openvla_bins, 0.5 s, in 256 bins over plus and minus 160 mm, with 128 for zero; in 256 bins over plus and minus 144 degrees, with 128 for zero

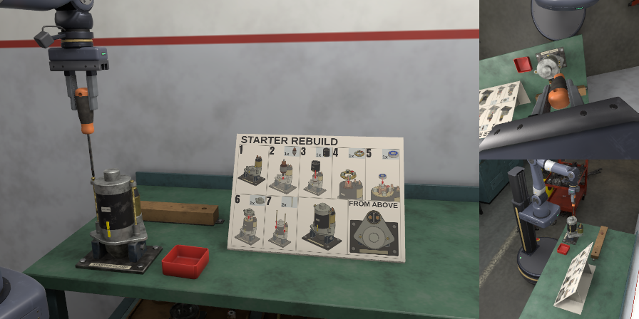R -340 -121 902, 2 96 27, -99 -2 13, 31. Camera 495, -2 -96 -27

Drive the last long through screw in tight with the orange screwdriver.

130 127 130 127 73 112 52
